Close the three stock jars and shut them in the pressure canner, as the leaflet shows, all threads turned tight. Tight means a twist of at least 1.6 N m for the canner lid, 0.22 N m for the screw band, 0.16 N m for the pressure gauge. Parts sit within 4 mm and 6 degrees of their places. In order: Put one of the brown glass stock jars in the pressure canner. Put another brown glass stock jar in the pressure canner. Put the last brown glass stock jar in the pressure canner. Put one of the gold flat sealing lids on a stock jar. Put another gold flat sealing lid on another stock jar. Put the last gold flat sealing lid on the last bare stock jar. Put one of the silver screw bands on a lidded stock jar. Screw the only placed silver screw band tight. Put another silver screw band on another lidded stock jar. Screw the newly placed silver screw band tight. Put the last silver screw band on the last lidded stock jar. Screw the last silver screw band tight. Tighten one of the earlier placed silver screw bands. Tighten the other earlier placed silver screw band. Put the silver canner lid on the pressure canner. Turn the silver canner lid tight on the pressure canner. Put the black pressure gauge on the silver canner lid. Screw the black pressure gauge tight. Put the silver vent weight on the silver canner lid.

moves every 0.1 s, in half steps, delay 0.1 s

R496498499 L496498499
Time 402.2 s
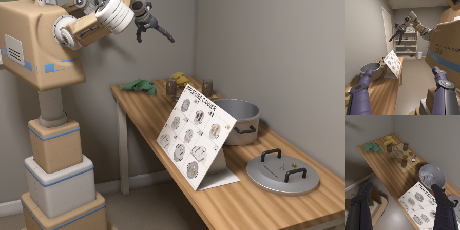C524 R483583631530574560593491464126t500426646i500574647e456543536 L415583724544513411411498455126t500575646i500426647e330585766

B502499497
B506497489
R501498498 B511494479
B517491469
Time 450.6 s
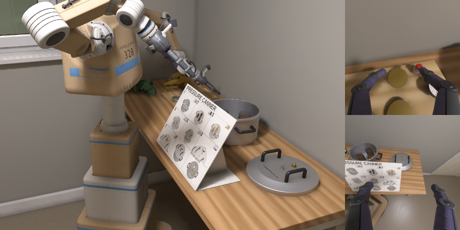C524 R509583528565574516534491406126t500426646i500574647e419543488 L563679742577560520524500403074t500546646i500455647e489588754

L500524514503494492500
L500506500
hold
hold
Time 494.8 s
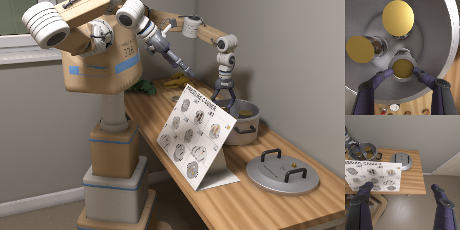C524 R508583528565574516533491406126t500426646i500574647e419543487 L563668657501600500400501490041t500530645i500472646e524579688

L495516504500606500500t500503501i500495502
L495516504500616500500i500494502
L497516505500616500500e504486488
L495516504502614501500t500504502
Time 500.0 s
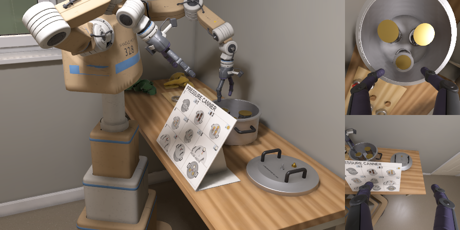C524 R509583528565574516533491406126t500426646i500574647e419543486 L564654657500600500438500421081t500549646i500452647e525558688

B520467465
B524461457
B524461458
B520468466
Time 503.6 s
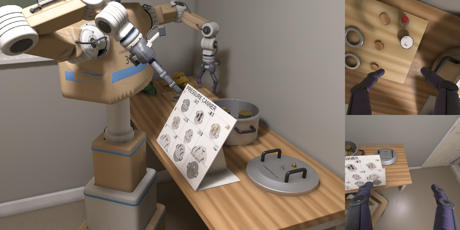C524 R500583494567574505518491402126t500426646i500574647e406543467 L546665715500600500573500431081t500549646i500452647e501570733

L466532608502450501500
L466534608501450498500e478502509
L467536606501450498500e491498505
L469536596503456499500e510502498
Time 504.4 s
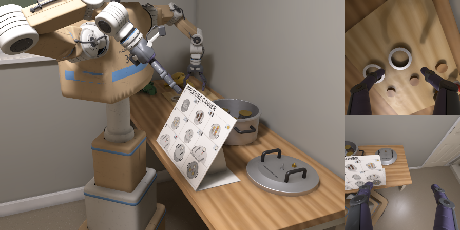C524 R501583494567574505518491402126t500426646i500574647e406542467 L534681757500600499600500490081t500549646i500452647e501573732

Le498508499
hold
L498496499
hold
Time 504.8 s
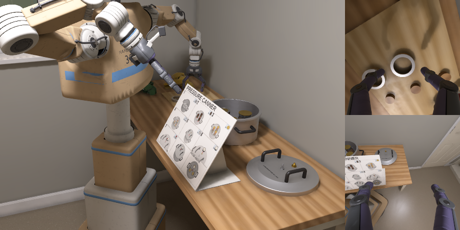C524 R500583494567574505518491402126t500426646i500574647e406542467 L533683758500600500600500493081t500549646i500452647e501573732

L499500497
L499518497
L499538497
L499542497
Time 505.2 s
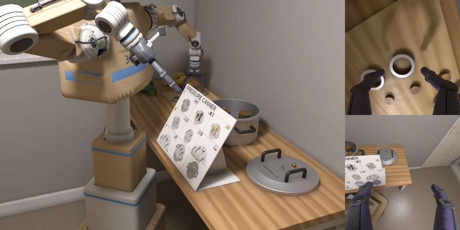C524 R500583494567574505518491402126t500426646i500574647e406542467 L534686758500600500600500493081t500549646i500452647e504576730

L499536497
L496518498
L496504498
hold
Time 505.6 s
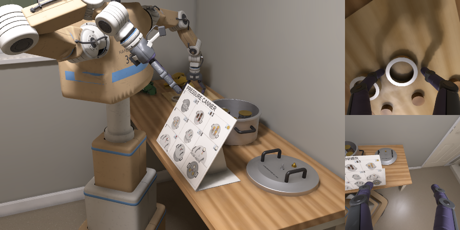C524 R501583494567574505518491402126t500426646i500574647e406542467 L534693758500600500600500493081t500549646i500452647e507580728

hold
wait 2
L499496497
L500496496
hold
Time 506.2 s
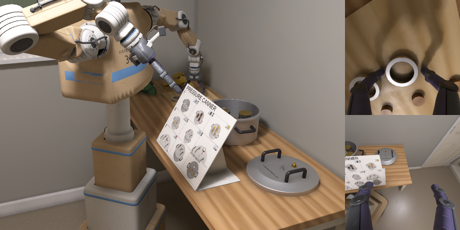C524 R500583494567574505518491402126t500426646i500574647e406542467 L534693757500600500600500493081t500549646i500452647e507580728

hold
L496496500t500496500i500503500
L495496502t500487500i500511500
Lt500488500
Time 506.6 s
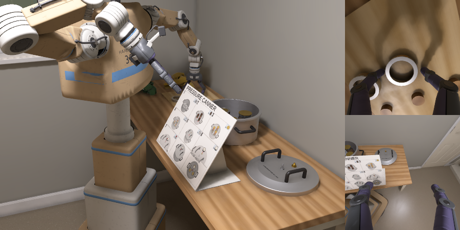C524 R500583494567574505518491402126t500426646i500574647e406542467 L534693757500600500600500493074t500545646i500454647e506579729

L496494500i500511500
L496480498t500500499i500503499
L500462496500498500500t500495499i500510499
L507448481498490499500t500490499i500516498
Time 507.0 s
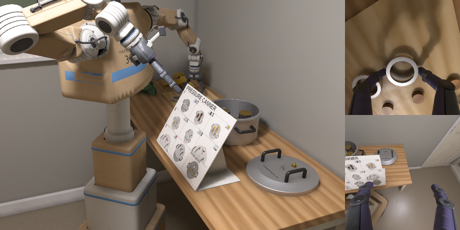C524 R501583494567574505518491402126t500426646i500574647e406542467 L534689757500600501600500493067t500542646i500458647e504577730

L514436467500478500500t500488499i500516498
L526434446499462502500t500487498i500518497
L536436426499450502500t500487498
L542440413499442502500
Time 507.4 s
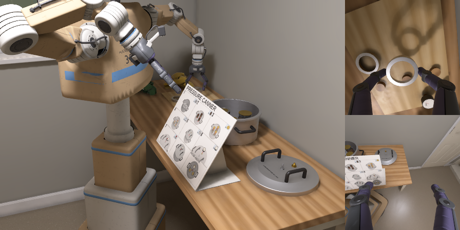C524 R500583494567574505518491402126t500426646i500574647e406542467 L539676746500600500598500519065t500540646i500459647e498571734

L545446411500436500500
L546454409500434500500
L547460407497434501500
L546464404497434501500
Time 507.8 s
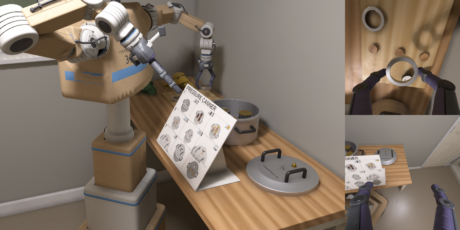C524 R500583493567574505518491402126t500426646i500574647e406542467 L550666727500600500578500563065t500540646i500459647e503570732

L550466402500432500500
L550468402500432500500
L548470401497432501500
L547474403497430501500
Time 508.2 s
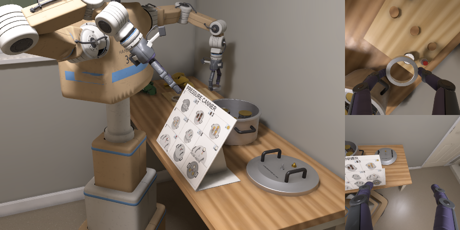C524 R501583493567574505518491402126t500426646i500574647e406542467 L561659705500600500537500593065t500540646i500459647e515569724

L548476401500428500500
Re498500499 L547480403500430500500e568484433
Re498500499 L549482404498432499500e568472424
L550482404498432499500e560472416
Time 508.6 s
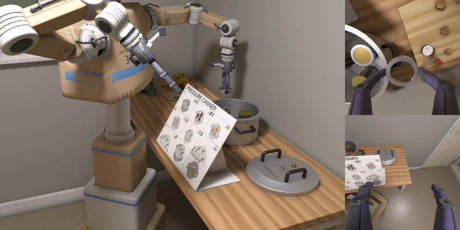C524 R501583493567574505518491402126t500426646i500574647e406543467 L572655684500600500486500599065t500540646i500459647e530566710

L550486402500428500500e559482406
L549494404500430500500e551498403
L549500404500430500500e545504393
L543506416498438499500e533508400
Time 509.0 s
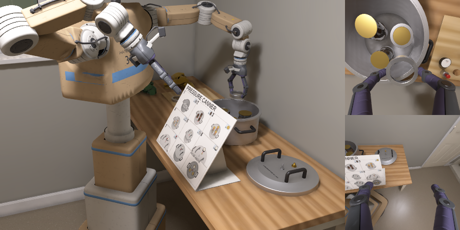C524 R501583493567574505518491402126t500426646i500574647e405543467 L583654662499600500437499578065t500540646i500459647e541564688

L537514429499448497500
L523524453499466497500
L510526474498480499500
L503516490
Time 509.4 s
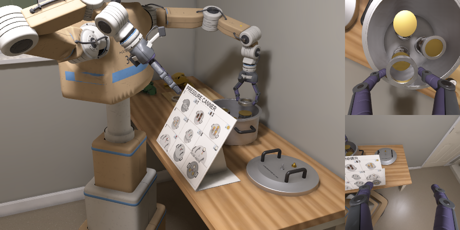C524 R500583493567574505518491402126t500426646i500574647e405543467 L589659650499600500418500557065t500540646i500459647e544569673

L500504500501498498500
hold
hold
hold
hold
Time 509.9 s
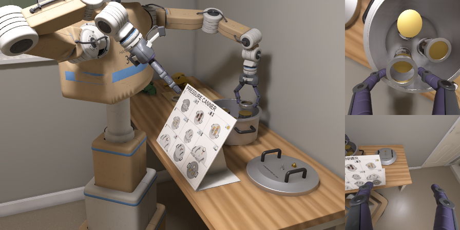C524 R500583493567574505518491402126t500426646i500574647e405543467 L589660650500600500417500556065t500540646i500459647e545569673

L496498505
hold
hold
L496498503
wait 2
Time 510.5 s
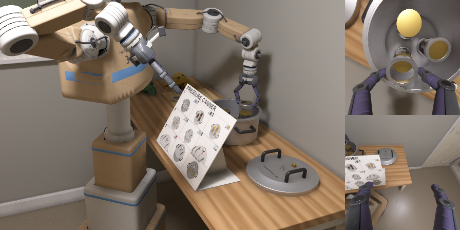C524 R500583493567574505518491402126t500426646i500574647e405543467 L589660650500600500417500556065t500540646i500459647e544569673

L495516502
L494534504
L496542503
L496540503
